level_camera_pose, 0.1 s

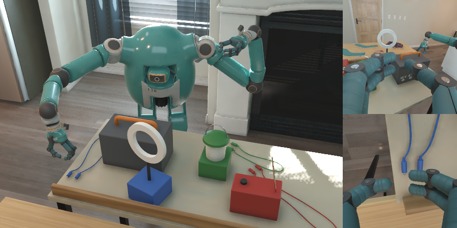R -494 1117 1341, 12 99 -10, 94 -15 -32, 24, tips 0 -21 129, 12 20 130, -12 20 130. L 214 798 1687, -69 7 -72, -72 -4 69, 13, tips 0 16 145, 12 -14 146, -12 -14 146. Base. Camera 2019, -2 56 83, 100 3 0
R377779585512599490594485468024t500500500i500500500m500500500 L554699672431507428428496569013t500500500i500500500m500500500 B500500500

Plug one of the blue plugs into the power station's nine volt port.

R377782581516598492594482470024
